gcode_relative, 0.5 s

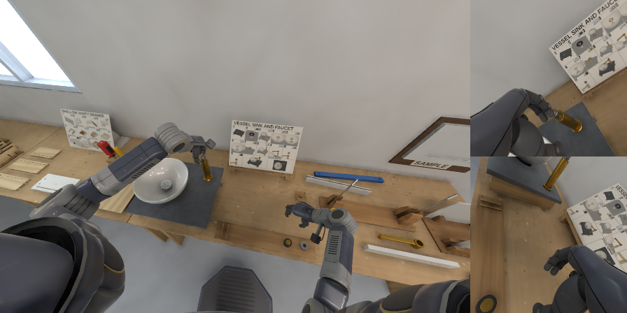R 397 -240 923, 1 1 -100, 66 75 1, 54, tips 15 12 124, 23 81 125, 6 81 125, -10 41 66, -22 39 60. L 518 207 1176, 0 1 -100, -100 0 0, 40, tips 15 -20 125, 24 -74 125, 6 -74 125, -9 -40 66, -21 -39 60. Base. Camera 105 3 1680, 65 9 -76, 13 -99 0

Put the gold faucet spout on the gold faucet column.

T1 G91 G1 X1.1 Y1.8 Z0.1 A-0.1 B0.0 C0.0 S53.7
T2 G91 G1 X1.3 Y2.4 Z-1.0 A-0.1 B0.0 C0.0 S39.7
M100 (base) -0.8 -44.7 -2.3
